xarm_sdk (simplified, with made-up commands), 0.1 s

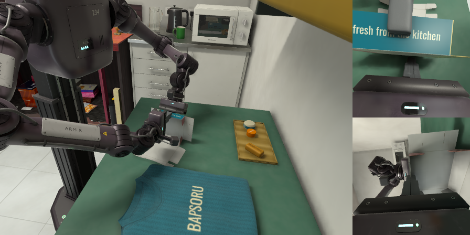R 418 48 122, -3 100 -9, 0 -9 -100, 0. L 401 87 30, 1 -50 -87, -100 -2 -1, 0. Base. Camera 724 -603 568, -33 78 -53, 91 41 4
right.set_servo_cartesian([418.1, 47.7, 121.6, -95.4, 0.0, 1.7])
right.set_gripper_position(0)
left.set_servo_cartesian([400.8, 86.7, 30.4, -179.6, -29.8, -89.3])
left.set_gripper_position(0)
base.move(0.0, 0.0, 0.0)

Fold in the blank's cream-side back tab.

right.set_servo_cartesian([417.8, 44.8, 110.9, -90.4, 0.0, 1.7])
left.set_servo_cartesian([401.0, 86.9, 30.6, -179.5, -29.8, -89.2])
base.move(-0.1, 0.1, 0.0)
